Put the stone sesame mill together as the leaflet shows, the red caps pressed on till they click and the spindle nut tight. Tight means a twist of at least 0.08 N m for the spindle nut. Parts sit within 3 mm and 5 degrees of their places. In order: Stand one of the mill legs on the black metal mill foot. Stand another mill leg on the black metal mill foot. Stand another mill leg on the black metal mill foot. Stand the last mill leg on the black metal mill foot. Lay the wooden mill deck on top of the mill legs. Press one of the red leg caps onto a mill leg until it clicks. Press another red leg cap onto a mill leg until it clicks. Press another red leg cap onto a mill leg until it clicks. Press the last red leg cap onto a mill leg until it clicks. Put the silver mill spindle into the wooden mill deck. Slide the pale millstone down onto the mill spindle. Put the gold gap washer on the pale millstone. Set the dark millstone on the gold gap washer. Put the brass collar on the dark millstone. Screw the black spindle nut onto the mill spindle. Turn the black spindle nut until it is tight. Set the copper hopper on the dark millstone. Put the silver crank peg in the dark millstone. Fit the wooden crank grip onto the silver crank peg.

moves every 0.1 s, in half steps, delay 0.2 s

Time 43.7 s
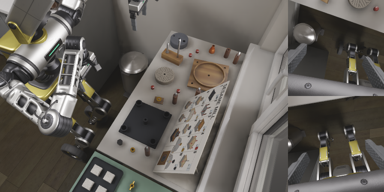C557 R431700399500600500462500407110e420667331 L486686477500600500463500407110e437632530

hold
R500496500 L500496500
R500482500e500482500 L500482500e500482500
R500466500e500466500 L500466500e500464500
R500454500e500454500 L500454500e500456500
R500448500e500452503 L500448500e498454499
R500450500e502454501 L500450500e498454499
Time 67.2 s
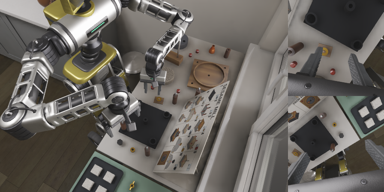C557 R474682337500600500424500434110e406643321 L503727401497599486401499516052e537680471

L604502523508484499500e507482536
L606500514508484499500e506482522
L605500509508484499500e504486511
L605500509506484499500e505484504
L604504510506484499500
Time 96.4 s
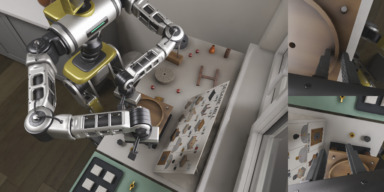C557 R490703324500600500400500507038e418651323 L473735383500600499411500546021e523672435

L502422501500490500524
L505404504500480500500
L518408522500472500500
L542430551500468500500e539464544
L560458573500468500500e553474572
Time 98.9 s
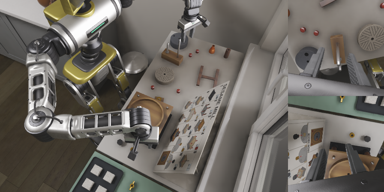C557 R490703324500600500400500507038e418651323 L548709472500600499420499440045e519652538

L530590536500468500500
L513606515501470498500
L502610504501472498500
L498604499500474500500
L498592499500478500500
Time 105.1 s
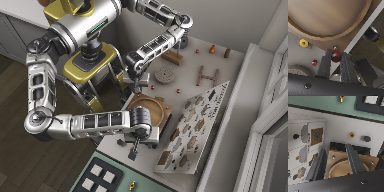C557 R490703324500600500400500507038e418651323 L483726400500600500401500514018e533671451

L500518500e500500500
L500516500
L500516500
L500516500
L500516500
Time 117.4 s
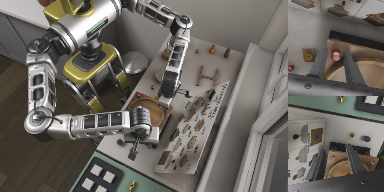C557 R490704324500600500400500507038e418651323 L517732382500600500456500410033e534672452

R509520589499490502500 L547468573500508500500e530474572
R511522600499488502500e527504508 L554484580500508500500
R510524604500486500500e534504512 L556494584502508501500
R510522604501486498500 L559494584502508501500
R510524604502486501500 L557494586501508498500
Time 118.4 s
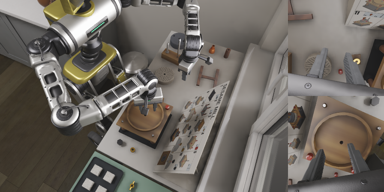C557 R495714370500600499401500486045e436656330 L543720420500600499444500417033e542663492

R510524604503488500500 L548516571501508498500
R510524604502486501500 L536526554501506498500
R511524603500486500500 L519522530
R508526603501486498500
R508536597501486498500
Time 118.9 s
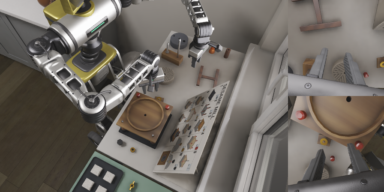C557 R498720396499600500403499475045e453660344 L555722438500600500438500421033e538662509

R509552589500484500500
R507574569500484500500
R504588547501484498500
R501588524501486498500
R501578508501488498500
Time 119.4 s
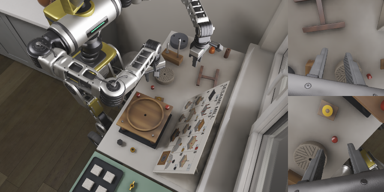C557 R501733424499600499408499461045e465668362 L557723441501600500438500421033e537662510

R502546501
R500516500
R500500500500500500500
hold
R501502498
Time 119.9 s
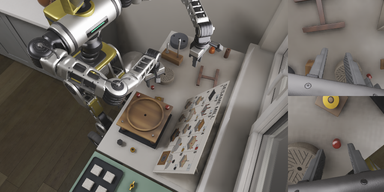C557 R501749427500600500412500453045e465676368 L557723441501600500438500421033e537662510

R500522497
R497540498
R496540499
R500530500
R500516500
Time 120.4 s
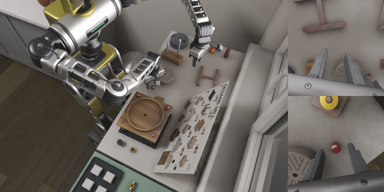C557 R501754427500600500412500453045e464678368 L557723441501600500438500421033e537662510

R500506500
hold
R500500500500500500460
R500498500500500500460
R500498500500500500466
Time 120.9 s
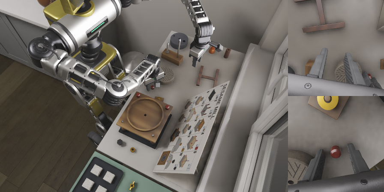C557 R501758427500600500412500453045e463680369 L557723441501600500438500421033e537662510

hold
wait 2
R500468500500504500500
R500432500500508500500
R501408498500512500500
R501398496500514500500
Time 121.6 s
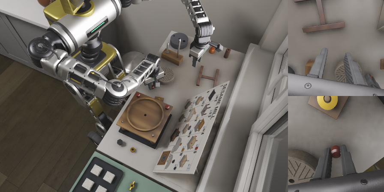C557 R501755427500600500411500454018e464679368 L557723441501600500438500421033e537662510

R500398480499518502500
R498406460499520502500
R499430433502522501500
R500456409502522501500
R500478396499520502500
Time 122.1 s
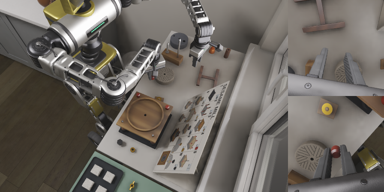C557 R501729422500600500405500467018e464665361 L557723441501600500438500421033e537662510

R500490393499516502500
R501494392500516500500
R500496390500516500500
R500498390499518502500
R501496392499518502500
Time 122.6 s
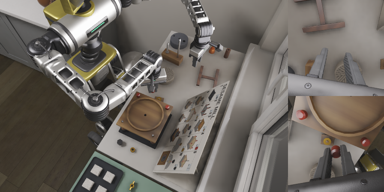C557 R500722395500600501401500485018e451661342 L557723441501600500438500421033e537662510

R500496393498516499500
R500496393498516499500
R501498392500518500500
R500502396500518500500
R500522419500516500500
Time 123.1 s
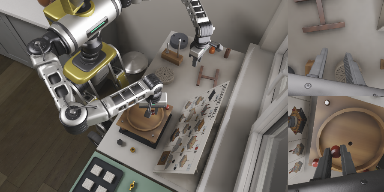C557 R500721368500600500400500499018e437659331 L557723441501600500438500421033e537662510

R499540446497512500500
R500530474497508500500
R501510493
hold
hold
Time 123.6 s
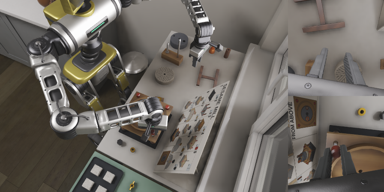C557 R500726347499600500401499514018e431661328 L557723441501600500438500421033e537662510

R499508502
R499516502
R499520502
R502518501
R500518500
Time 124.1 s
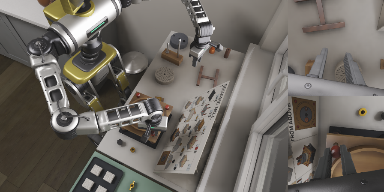C557 R500729347500600500401500514018e431662328 L557723441501600500438500421033e537662510

R500516500
R500516500
R500516500
R500516500
R500514500
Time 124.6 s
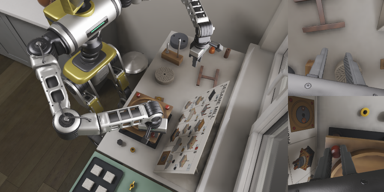C557 R500733347500600500401500514018e431664329 L557723441501600500438500421033e537662510

hold
hold
hold
R497502500
R497494500
R498492499
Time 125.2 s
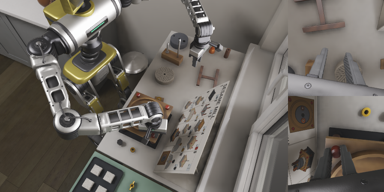C557 R500734347500600500401500514018e432665329 L557723441501600500438500421033e537662510

R500492500
hold
hold
R500500500
R500504500
hold
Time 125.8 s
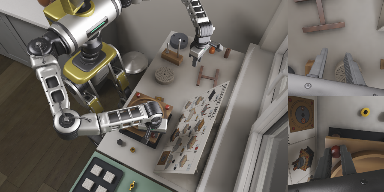C557 R500733347500600500401500514018e431664329 L557723441501600500438500421033e537662510

R500502500500500500515
hold
hold
hold
R500496500 L502502504500500500512
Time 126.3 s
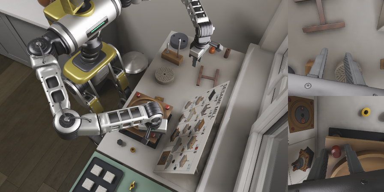C557 R500734347500600500401500514033e431665329 L557723441501600500438500421033e537662510

R500474500 L508510529500498500500
R498454496 L514520557500494500500
R488450473 L518528578500492500500
R478456447 L522532588500492500500
R471470427 L524534593500490500500
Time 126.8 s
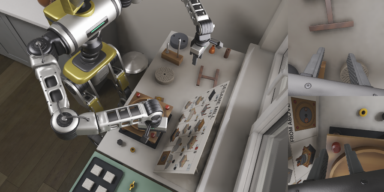C557 R500729347500600500401500514033e431662328 L558726447501600500440500420045e535662514

R469482420 L524534593500490500500
R470500425 L523536594500490500500
R476510440 L521536593500490500500
R486510466 L522538591500490500500
L522542586500488500500
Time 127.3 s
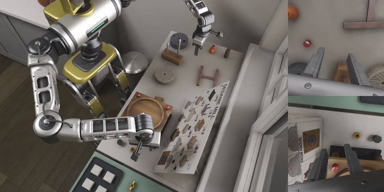C557 R491723327500600500401500514033e421659324 L565736474500600500448500415045e526659529

L517550569500490500500
L513554548500492500500
L506536522
hold
R500500500
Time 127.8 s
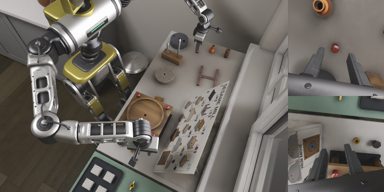C557 R490723324500600500401500514033e419659324 L570749492500600500456500410045e522658534

L500498500
L500502500
L500522500500498500500
L497542500502498501500
L497542500
L498530499e509508489
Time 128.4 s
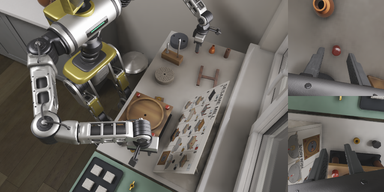C557 R490723324500600500401500514033e419659324 L570752492500600500456500410045e523659533

L500516500e505502494
Le501500498
hold
L500500500500500500460
L500500500500500500460
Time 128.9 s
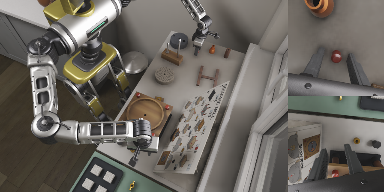C557 R490723324500600500401500514033e419659324 L570758492500600500456500410045e525661530

L500500500500500500473
hold
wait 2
L500468500500506500500
L498432499500512500500
L497410495500522500500
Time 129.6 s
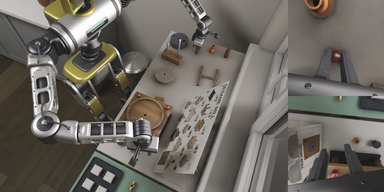C557 R490723324500600500401500514033e419659324 L570757492499600500456500410018e525661530

L491406488500530500500
L475420467500534500500
L456440445500534500500
L444462428502534501500
L438480421502532501500
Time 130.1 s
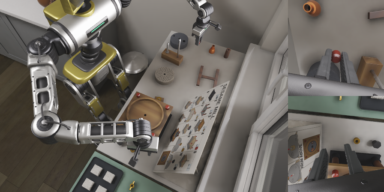C557 R490723324500600500401500514033e419659324 L566735487501600500435501424018e520654537

L435490418499530502500
L433492417499530502500
L433492417500530500500e533514465
L433492417500530500500
L435492418499530502500
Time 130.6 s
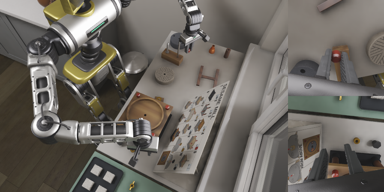C557 R490723324500600500401500514033e419659324 L548730466500600500416500446018e524657533

L433494417499530502500
L433494417500530500500
L433494417500530500500
L433492417499530502500
L433492417499530502500
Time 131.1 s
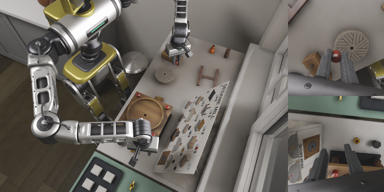C557 R490723324500600500401500514033e419659324 L530728444501600500404501472018e534663517

L435492418500530500500e523518396
L435492418500528500500e517512391
L433492417500528500500
L432494419499530502500
L435492418499530502500
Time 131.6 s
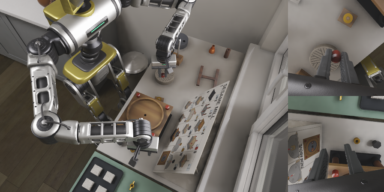C557 R490723324500600500401500514033e419659324 L512726421500600500400500500018e541668490

L435492418500530500500
L433492417500530500500
L433492417500530500500
L435492418497530500500
L433492420497530500500
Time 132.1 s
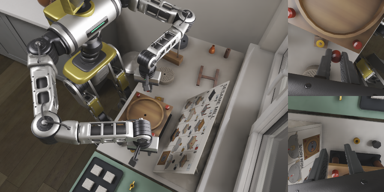C557 R490723324500600500401500514033e419659324 L493724399500600501404500528018e537671459

L435492418499530502500e446484410
L433492417500530500500e440484415
L433494417498530499500e432488421
L436500422497530500500
L453520440497528500500
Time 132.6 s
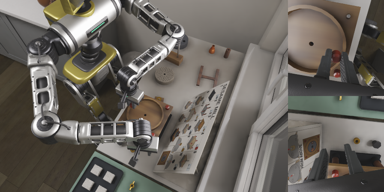C557 R490723324500600500401500514033e419659324 L475721376500600501416499554018e522669434

L470538461499522502500
L486530482499512502500
hold
R500500500
hold
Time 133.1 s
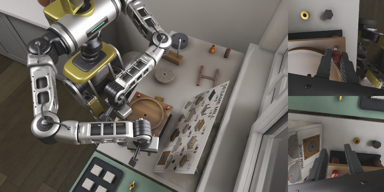C557 R490723324500600500401500514033e419659324 L465727365500600500428500569018e509670422

L500502500
L500508500
L500514500
L500516500
L499518502
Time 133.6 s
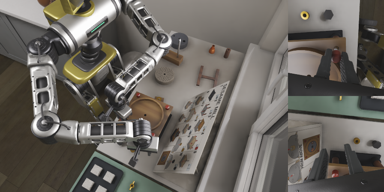C557 R490723324500600500401500514033e419659324 L465728365500600500428500569018e509670423

L499518502
L500516500
L500514500
L500516500
L500516500
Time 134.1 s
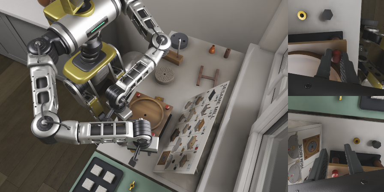C557 R490723324500600500401500514033e419659324 L465732365500600500428500569018e508673423

L500514500
L500512500
hold
hold
L502502501501500498500
L502494501
